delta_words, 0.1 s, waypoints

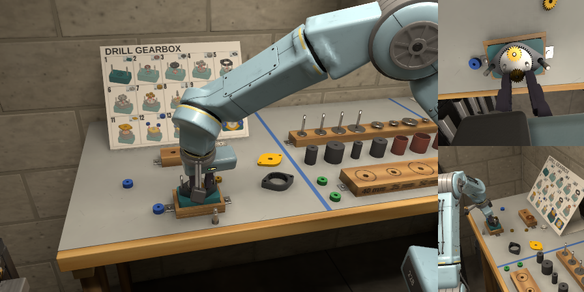R -44 429 580, -8 96 27, 96 0 29, 21. Base. Camera 506, 1 50 87, 100 -1 0

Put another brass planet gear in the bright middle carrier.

R right 2 up 34 away 5 ccw 1 open 6 B500500500
